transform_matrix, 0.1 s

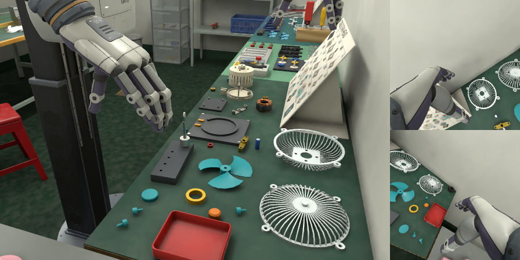R 398 -442 256, 0 1 -100, 100 0 0, 96, tips 15 -12 123, 21 106 124, 4 106 125, -13 107 122, -28 104 102. L 623 -56 331, 0 1 -100, -100 0 0, 96, tips 15 12 123, 21 -106 124, 4 -106 125, -13 -107 122, -28 -104 102. Base. Camera 628 -818 459, -28 83 -48, 95 32 0
right matrix: 0.000 1.000 0.000 0.398 1.000 0.000 0.008 -0.442 0.008 0.000 -1.000 0.256; gripper: 0.096; thumb: 0.015 -0.012 0.123; index: 0.021 0.106 0.124; middle: 0.004 0.106 0.125; ring: -0.013 0.107 0.122; little: -0.028 0.104 0.102
left matrix: 0.000 -1.000 -0.001 0.623 -1.000 0.000 0.007 -0.056 -0.007 0.001 -1.000 0.331; gripper: 0.096; thumb: 0.015 0.012 0.123; index: 0.021 -0.106 0.124; middle: 0.004 -0.106 0.125; ring: -0.013 -0.107 0.122; little: -0.028 -0.104 0.102
base: 0.000 0.000 0.000

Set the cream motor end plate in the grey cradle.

right matrix: 0.000 1.000 0.000 0.398 1.000 0.000 0.000 -0.436 0.000 0.000 -1.000 0.259
left matrix: 0.001 -1.000 -0.001 0.623 -1.000 -0.001 0.000 -0.049 0.000 0.001 -1.000 0.332
base: 0.000 0.001 0.001
